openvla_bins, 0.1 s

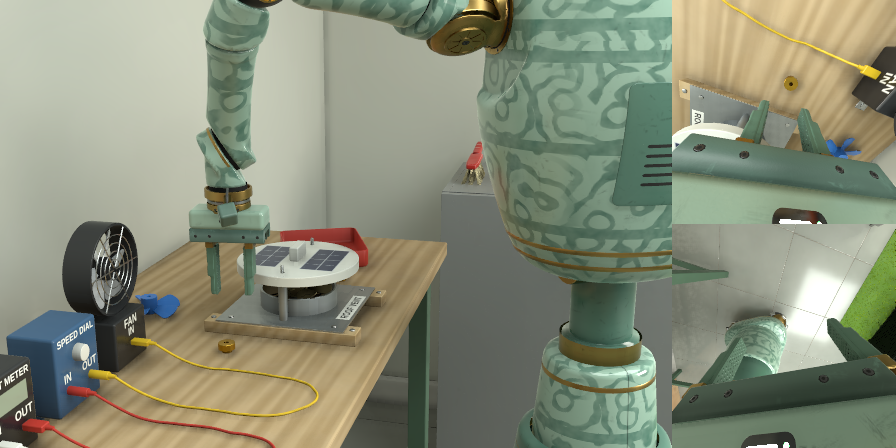R 608 59 1843, 1 96 27, 97 -8 24, 110. L -155 92 1347, 1 96 27, -99 -2 13, 40. Base. Camera 545, -1 -96 -27

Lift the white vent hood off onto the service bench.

128 128 128 128 128 128 255 137 115 139 128 131 128 93 128 128 128
